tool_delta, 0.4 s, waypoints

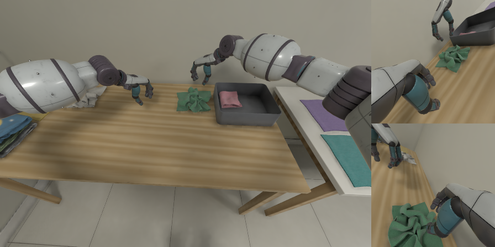R 81 442 725, -8 99 6, -75 -10 65, 42, tips 21 27 153, 30 89 155, 6 89 155. L -216 469 587, 2 100 8, -50 8 -86, 42, tips 21 -27 153, 30 -89 155, 6 -89 154. Base. Head 0 49. Camera 1394, 0 75 66, 100 0 0

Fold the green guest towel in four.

R422504506505497548501t500500500i500500500m500500500 L513353518495500482501t500501500i500500500m500500500 B500500500
